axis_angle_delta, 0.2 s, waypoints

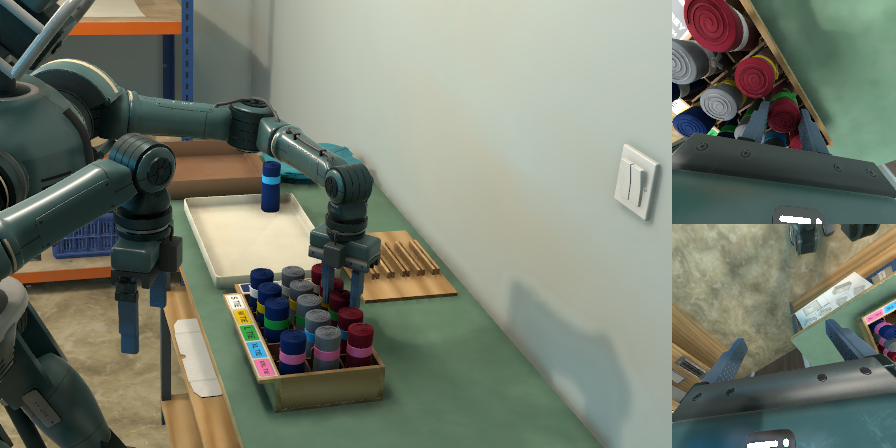R 329 -297 281, 0 0 -100, 0 100 0, 110. L 537 134 112, 0 -1 -100, 92 -38 1, 40. Base. Camera 669 -1400 921, -9 91 -40, 99 12 6

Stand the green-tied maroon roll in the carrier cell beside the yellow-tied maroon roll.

right position: 0.0 0.0 0.0
left position: 0.0 -0.1 -0.6; rotation: -0.56 -0.80 0.21 0.1; gripper: 3.2
base: 0.0 0.0 0.0
